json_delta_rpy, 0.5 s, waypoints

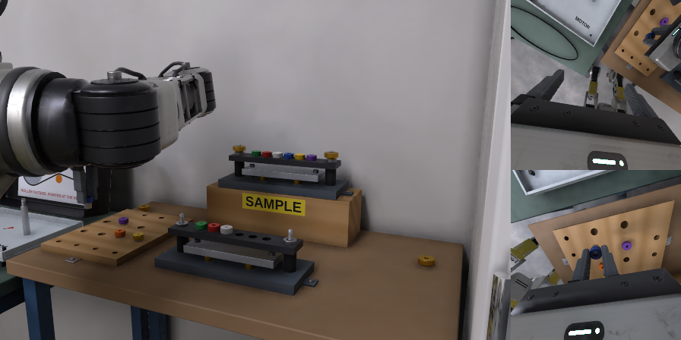R 468 25 82, 1 0 -100, 94 -34 0, 21. L 368 168 244, 0 0 -100, 0 -100 0, 110. Base. Camera -471 -427 347, 97 9 -21, 9 -100 0

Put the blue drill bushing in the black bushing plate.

{"right": {"position": {"x": -70.6, "y": -181.4, "z": 32.3}, "rotation": {"roll": 0.0, "pitch": 0.3, "yaw": 0.0}, "grip": 0.00}, "left": {"position": {"x": -0.1, "y": -0.3, "z": 0.1}}}
